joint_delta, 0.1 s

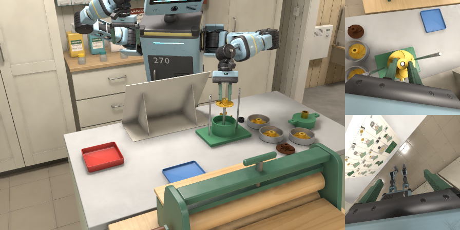R joints 137 34 -75 98 -61 115 -106, 402 -160 398, 0 0 -100, 0 -100 0, 110. L joints 131 62 -108 112 73 -70 -118, 552 332 190, 52 5 -85, 13 -99 1, 27. Torso joints 461. Base. Camera 1927 348 794, -88 -16 -45, -18 98 -2

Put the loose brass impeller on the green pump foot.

L464502489506460528521474 B500500500
